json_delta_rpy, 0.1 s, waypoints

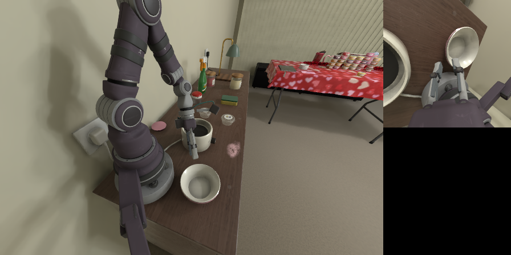R 148 -29 84, -6 -51 -86, -10 -85 51, 22. Camera 36 -263 396, 32 70 -64, 91 -42 0

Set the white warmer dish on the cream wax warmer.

{"arm": {"position": {"x": -4.8, "y": -17.7, "z": -25.4}, "rotation": {"roll": 0.0, "pitch": 0.0, "yaw": -1.6}}}
